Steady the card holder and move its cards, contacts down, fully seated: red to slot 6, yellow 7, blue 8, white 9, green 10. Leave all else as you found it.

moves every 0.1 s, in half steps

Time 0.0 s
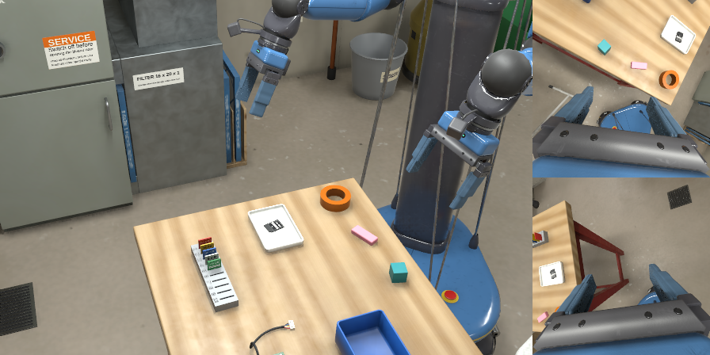C539 R491692551464587466468522592094e570656624 L574687477463592488440486579094e639658546

R500500500500500500468 L500500500500500500460
R499494493494506497500 L493494499496506501460
R494484480486518491500 L479484496490516501460
R492478472480526489500 L469476494484524501460
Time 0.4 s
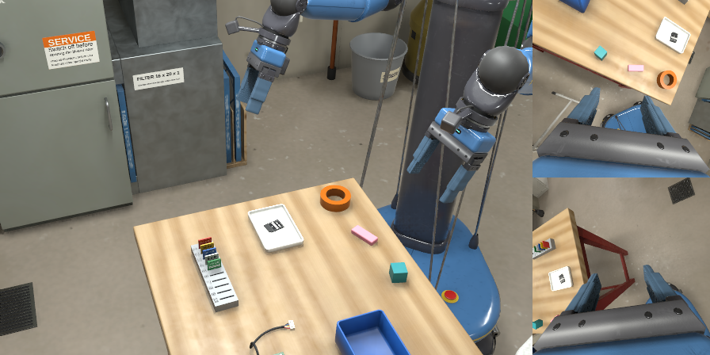C539 R491690548464586464478530593068e569656623 L571684477461591486447490584065e639658546

R489476466476528487500 L463474494482526501460
R489474463472532483500 L459472493480528500460
R489470460472536480500 L456470493479532501468
R489468458469536477500 L456468493476534501500
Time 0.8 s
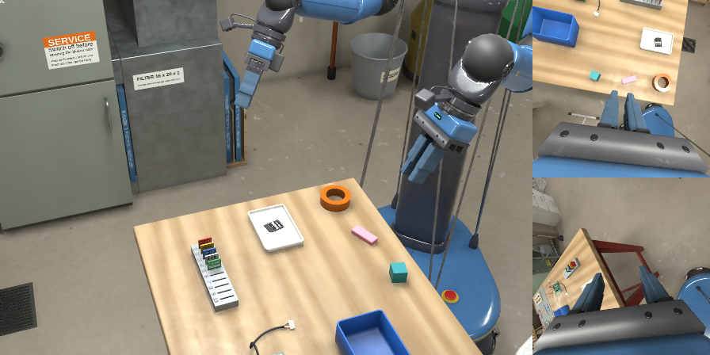C539 R488684539465582455507550586062e565658619 L562678475457588481468505595012e635657543

R487468456468538476500 L452466491475536500500
R487468456468540470500 L449466491475538500500
R486468452466542466500 L448464493473538498500
R485468450466542463500 L446464491472538497500
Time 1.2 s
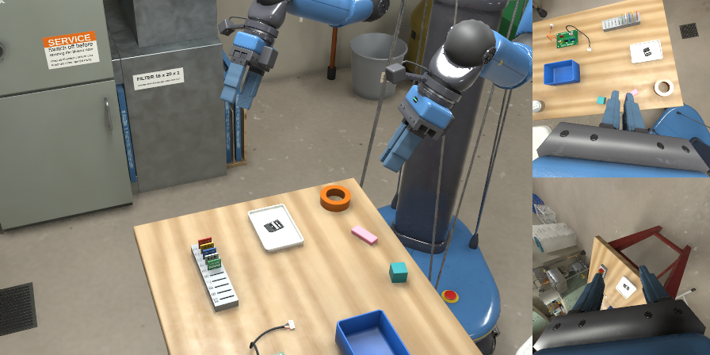C539 R485677529468577445545563563062e559659614 L551670473452585477497525597012e630655539

R488466450465544462500 L445464490470540498500
R488466450466544457500 L446466491469540497500
R486466449466544455500 L445466493470540496500
R486466449468544450500 L443464491469540494500
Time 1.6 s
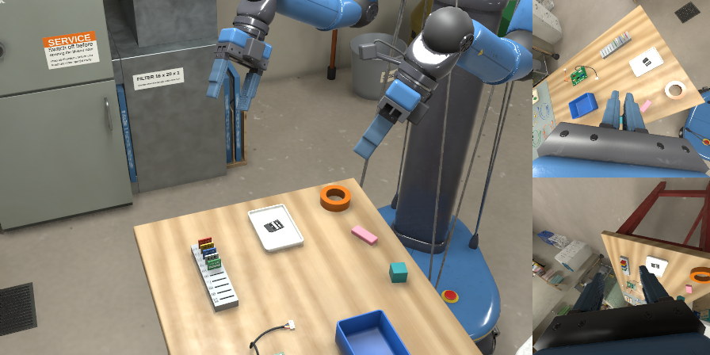C539 R482669517473572436581553525062e552660607 L538663471447580473527546585012e623652536

R486468449469544446500 L443466491466540494500
R486470449469544443500 L446468491468540493500
R488470450471544442500 L446470491466540491500
R489472452473544439500 L446470491466540491500
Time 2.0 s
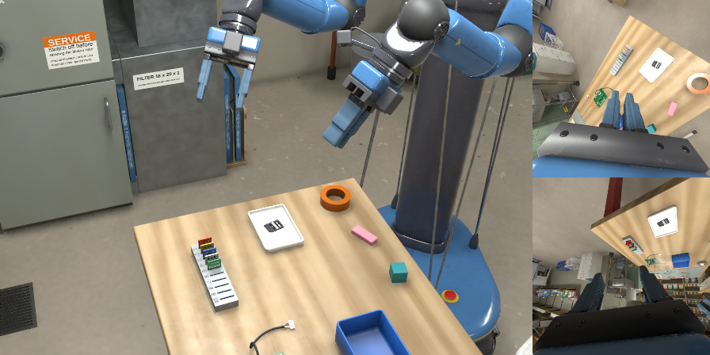C539 R479663506480566428598513485062e544659599 L526656469443577470553562557012e615648532

R489474452476542436500 L448472493468538490500
R489474455479540433500 L448474493466538489500
R489476455481540432500 L449476494466538489500
R490480456482540431500 L452478494466538489500
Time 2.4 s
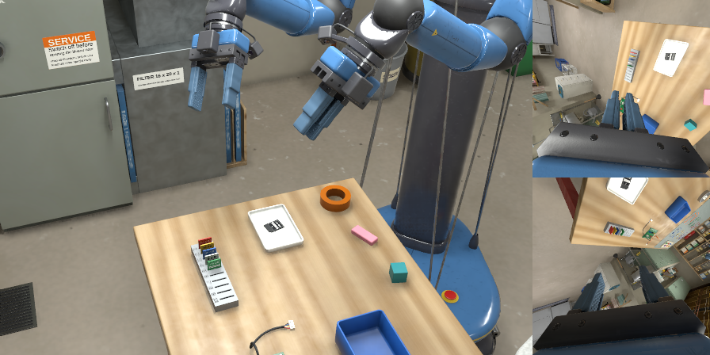C539 R476658495490562422582461458062e535657591 L514650467441574468571567521012e607643529

R490480459486540429500 L453480493468538487500
R490482462489538429500 L456482493469536486500
R492484460492536429500 L458482494468534487500
R492486463493536428500 L460486494469534486500
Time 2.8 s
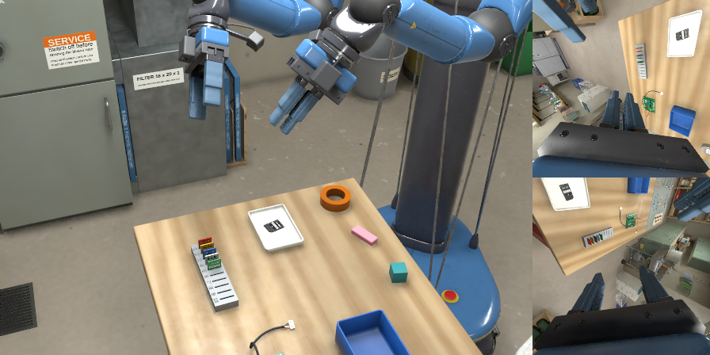C539 R474654486501559419534424445062e528653584 L504647466439572467579559484012e601637527

R493488465496536428500 L460488494470534484500
R493490467500534429500 L462490496470532484500
R494492469502532431500 L465490496472532486500
R494494472503530432500 L469492494473530487500
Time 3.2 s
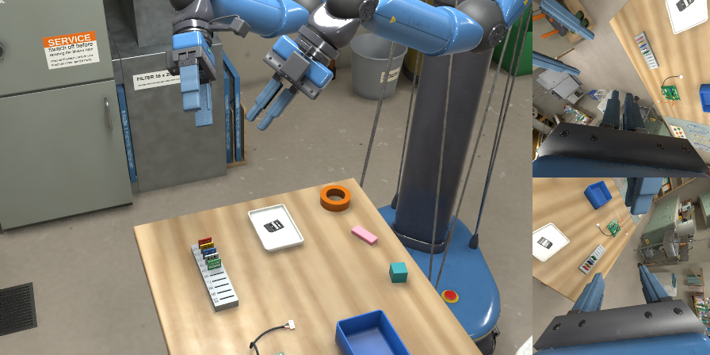C539 R473652479511556418475422443062e521649578 L495645464439572466577542452012e594631525

R496494473506530435500 L470494496475530486500
R496494476507528436500 L473496498476528484500
R497496477507526439500 L475498497477526486500
R496498479510524442500 L477500497479526487500
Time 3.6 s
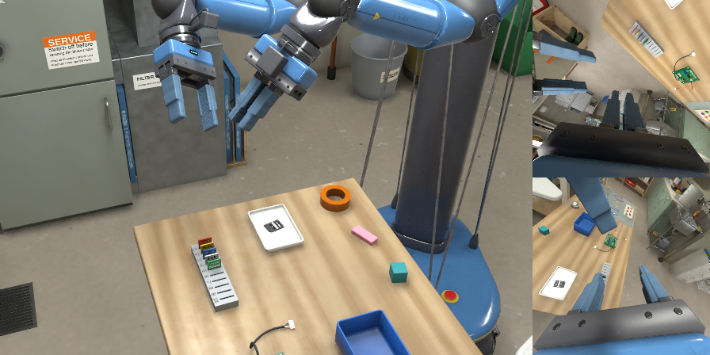C539 R472651473521553418431449449062e516645574 L489644463440573466568523430012e590626524

R496498482512524446500 L480498497479524487500
R497500483510522451500 L480500497482522487500
R499500484510518453500 L483500497485520487500
R497500486512516458500 L486500500486518489500
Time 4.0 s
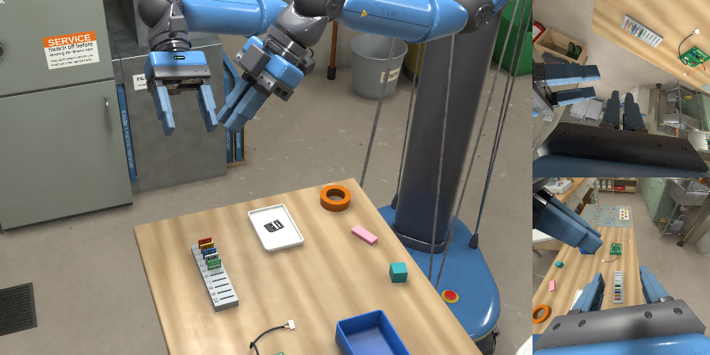C539 R471651469528551419410484459062e512642570 L485645462442574466556507418012e586621522

R497500489510516462500 L486500500487516490500
R499500493506512475500 L492502500492510494500
R501500499503504489500 L497500500496504499500
R501498501501500499500
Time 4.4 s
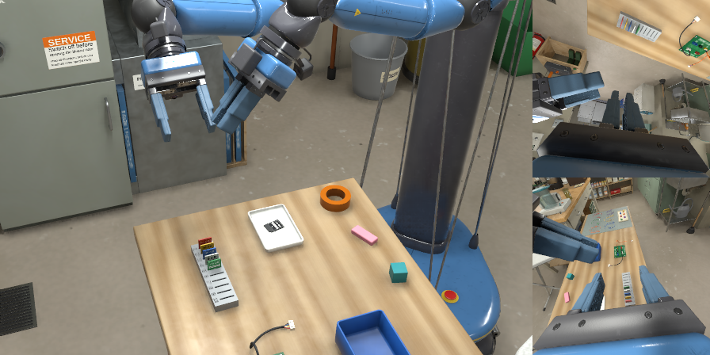C539 R471652468531550419406501465062e510640568 L483645462442574466551500414012e584619522

hold
hold
hold
hold
R500506500e500506500 L500506500e499506499
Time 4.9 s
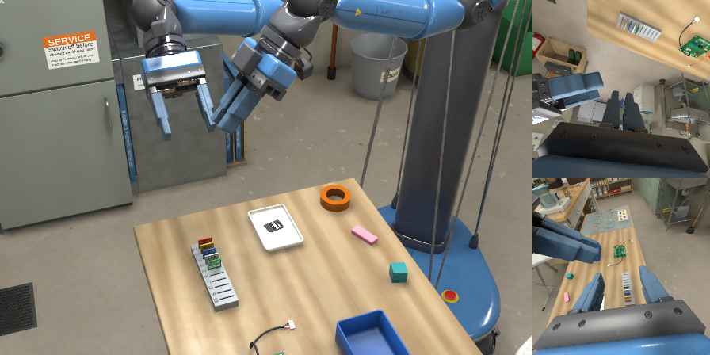C539 R471652468531550419406500465062e510640568 L483645462442574466551500414012e584619522

R500516500e500518500 L501516501e499516499
R500528500e500530500 L501526501e500528500
R500536500e500538500 L500536500e500536500
R500546500e501542501 L500546500e500540500
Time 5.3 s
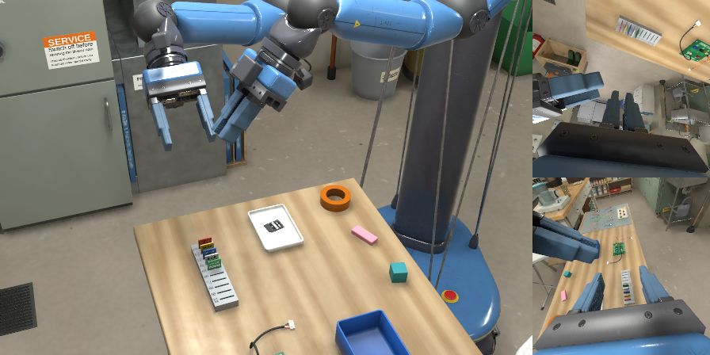C539 R471658468531550419406500465062e510645568 L484651463442574466551500414012e584625522

R500550500e501542501 L500550500e500542500
R500544500e501542501 L500544500e500540500
R501538501e500540500 L500538500e499538499
R501538501e500540500 L501538501500500500500e500538500
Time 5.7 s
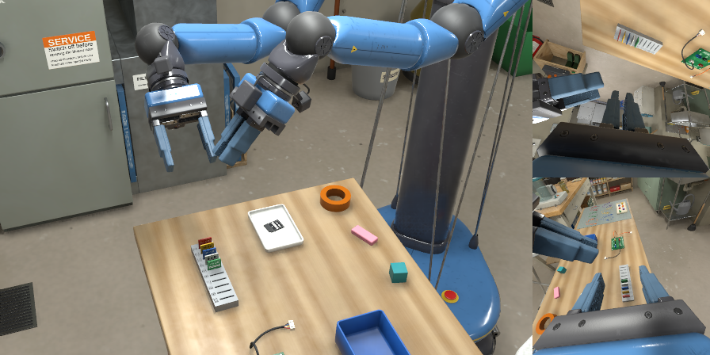C539 R471668468531550419406500465062e510655569 L483661462442574466551500414012e585634522

R501540501e500540500 L501540501e500538500
R500538500e500540500 L500538500e500538500
R500538500e500540500 L500536500e499538499
R500536500e500540500 L500536500e500538500
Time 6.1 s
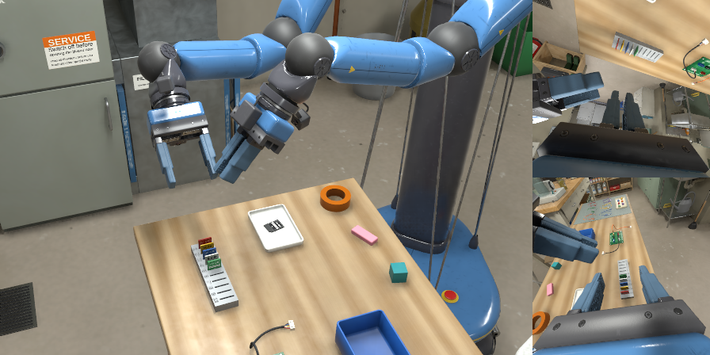C539 R471677468531550419406500465062e510663569 L483670462443574466551500414012e585643522

R500538500e500540500 L500538500e500540500
R500538500e500540500 L501538501e500540500
R501538499e500540500 L501538501e500540500
R503536500e500540500 L500538500e500538500
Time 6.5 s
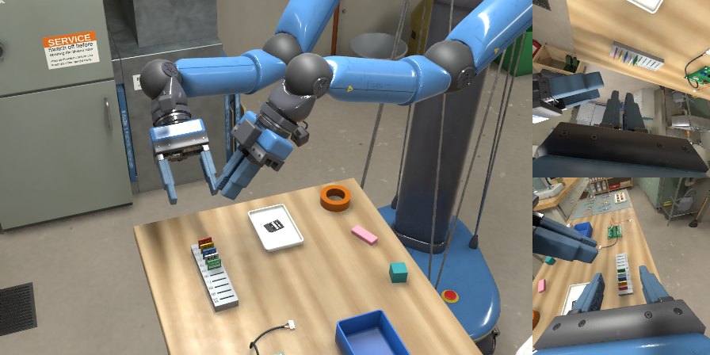C539 R471686468531550419406500465062e510672569 L484679463443574466551500414012e585652522

R501538501e500540500 L500538500e500538500
R500538500e500540500 L500538500e500538500
R500540500e500540500 L500540500e500540500
R500538500e500540500 L500538500e500540500
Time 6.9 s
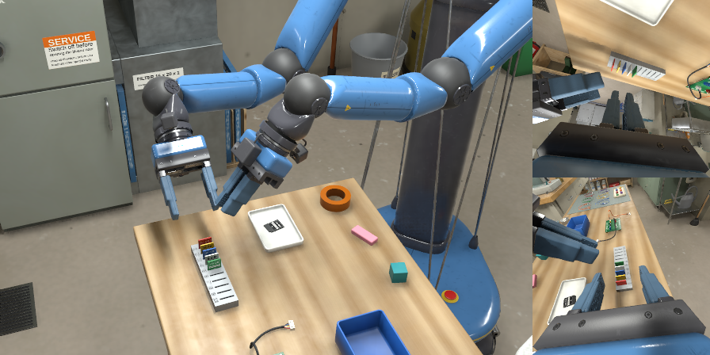C539 R471695468531550419406500465062e510681569 L483688462443574466551500414012e584661522

R500534500e500540500 L501532501e500538500
R500522500e499536499 L501522501e499534499
R501510501e499520499 L500512500e499518499
hold
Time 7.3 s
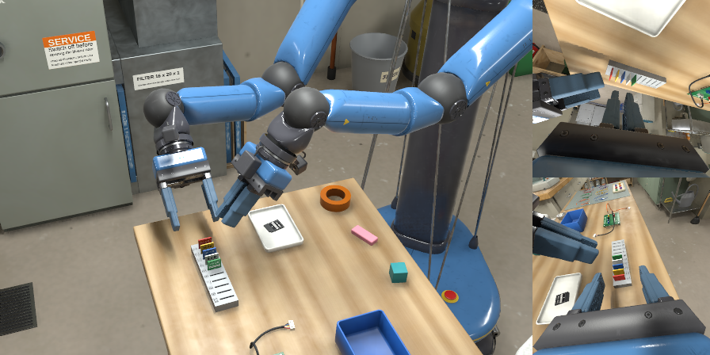C539 R471700468531550419406500465062e510688568 L483694462442574466551500414012e584668522

hold
hold
hold
hold
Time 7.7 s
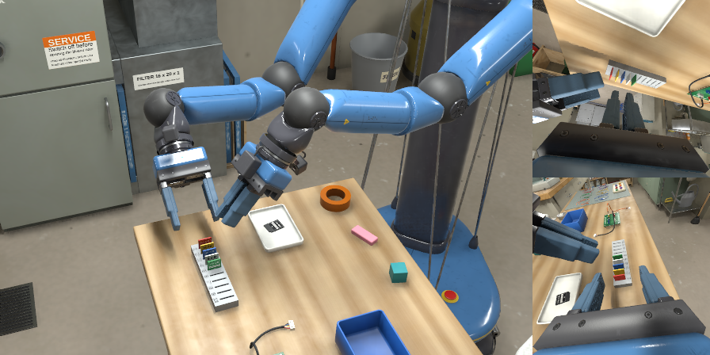C539 R471700468531550419406500465062e510688568 L483693462442574466551500414012e584668522

R509524489
R516544479 L501500501
R513544479
R504534487
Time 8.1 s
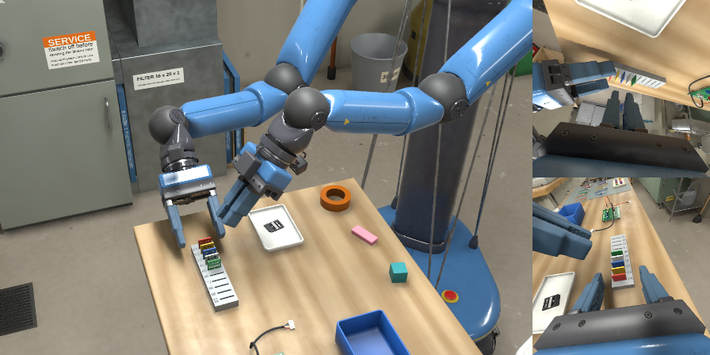C539 R473709464531550419407500464062e512689567 L484694462442574466551500414012e584668522

R503522494
R501514499
hold
hold
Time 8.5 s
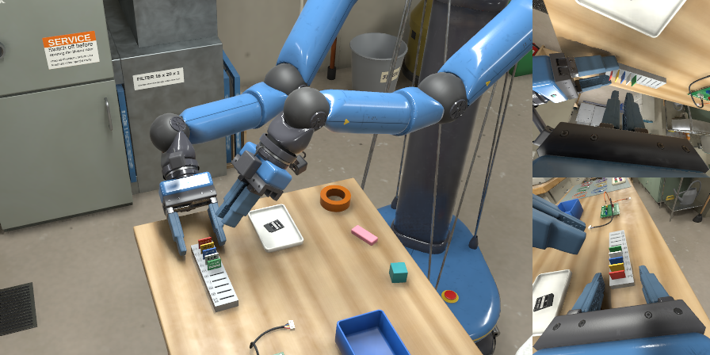C539 R473711464531550419406500465062e512689567 L483694463443574466551500414012e584668522

R500500500500500500464
hold
hold
hold
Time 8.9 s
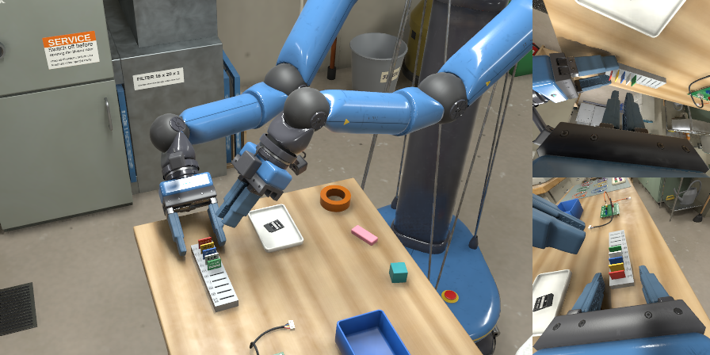C539 R473711464531550419407500465058e512689567 L483694462442574466551500414012e584668522

hold
hold
hold
hold
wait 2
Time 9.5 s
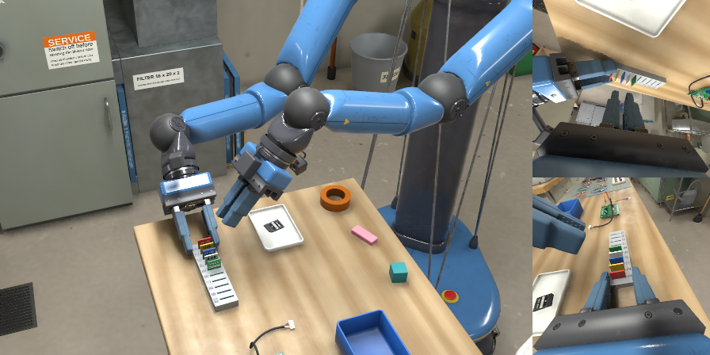C539 R473711464531550419407500465039e512689567 L483694462442574466551500414012e584668522

R506498503500496500500 L497508503509500486496
R510498507500490500500 L494514506514502475500
R513500510500484500500 L490508507510502482500
R513500510500482500500 L486508508
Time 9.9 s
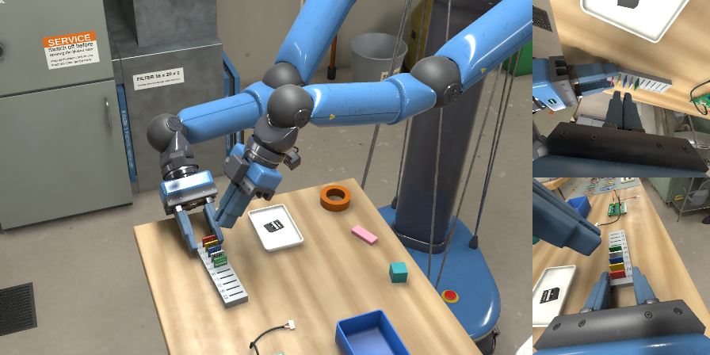C539 R475711465538550422410500456039e511688567 L482696464452583472550500414005e579658520

R513498510500484500500 L480508508
R511498509500486500500 L479510510
R507502504501492501500 L480512511
R501504501503498503500 L483514511
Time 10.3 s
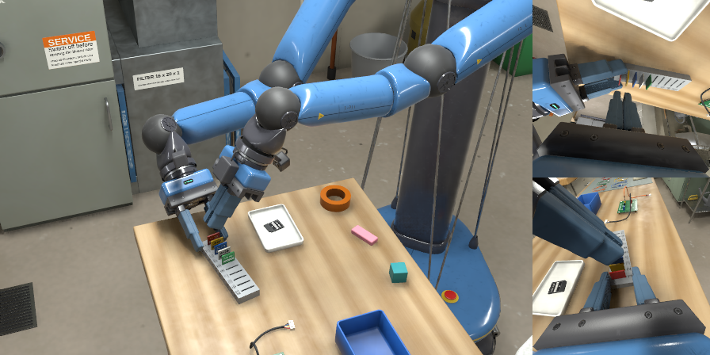C539 R477711466544550425414500449039e509686566 L477699466452583472550500414005e576652520

L489514508
R501504501504500501500 L493514504
L497512500
L500512500
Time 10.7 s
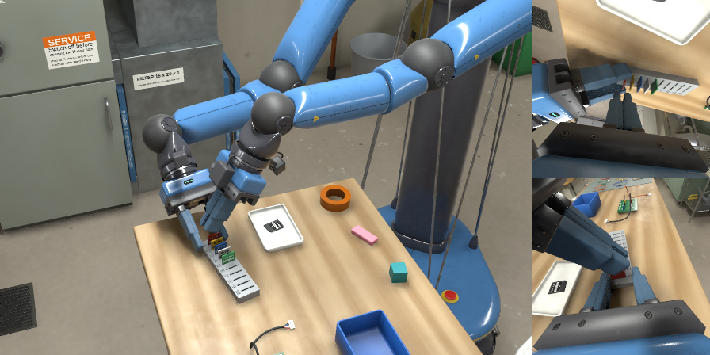C539 R477711467543550425414500450039e509686566 L476702467452583472550500414005e574649521

R500504500 L500508500
L500506500
hold
hold
hold
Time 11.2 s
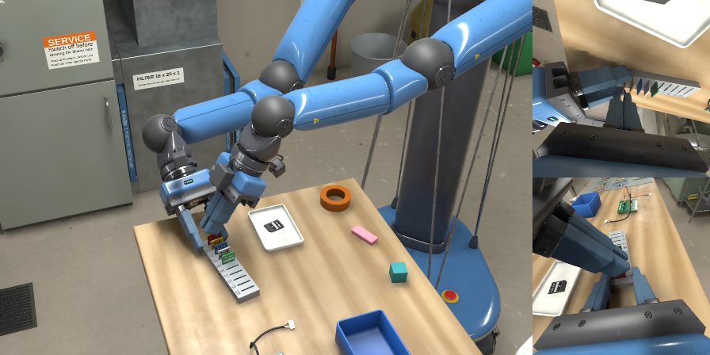C539 R477711466544551426414500450039e509686566 L476703467452583472550500414005e574649521

L500508500
L503516500500498500500
L503516500
L500514500
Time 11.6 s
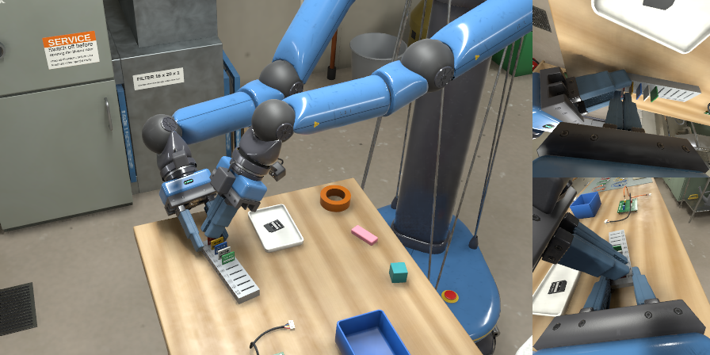C539 R477711466544551426414500450039e509686566 L476706467452583471551500414005e574650521

L499510499
L500506500
hold
hold
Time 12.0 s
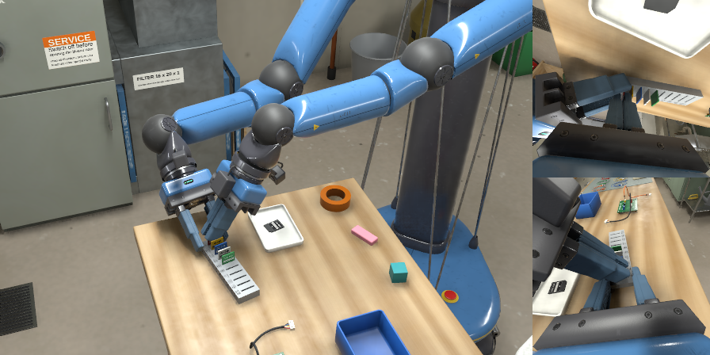C539 R477711466544551426414500450039e509686566 L476707467452583471551500414005e574649521

hold
L500500500500500500495
hold
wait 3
L500500500
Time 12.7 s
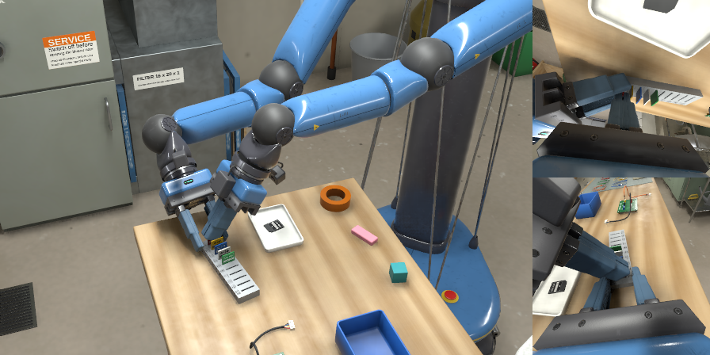C539 R477711467544551426414500450039e509686566 L476707467452583471551500414001e574649521

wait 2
L500494500
L500484500
L500468500
R500504500503500503500 L501458499
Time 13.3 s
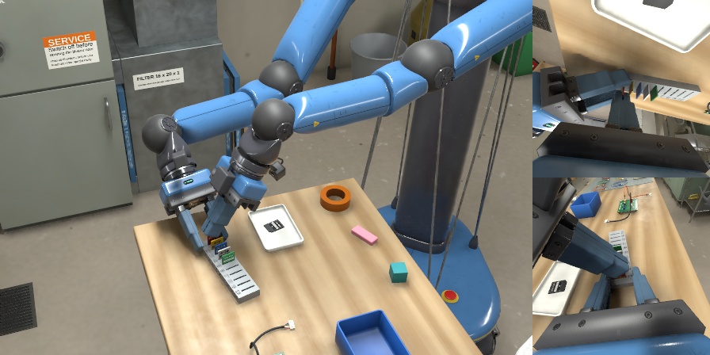C539 R477711466544551426414500449039e509686566 L476704467452583471551500414001e575650521

L509460489
L517466472
L527480453
L534494441
